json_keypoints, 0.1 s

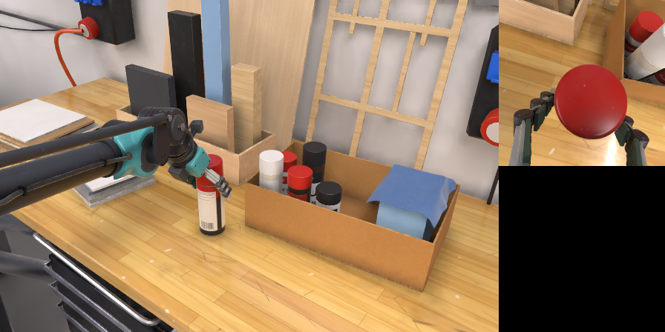R 557 539 122, 34 41 -84, 77 -64 0, 84. Camera 542 -395 714, 10 86 -50, 99 -12 0
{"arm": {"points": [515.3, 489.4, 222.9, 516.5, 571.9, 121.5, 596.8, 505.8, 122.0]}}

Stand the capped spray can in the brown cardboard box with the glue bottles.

{"arm": {"points": [512.8, 487.0, 221.5, 527.6, 562.4, 122.1, 584.8, 515.3, 122.5]}}
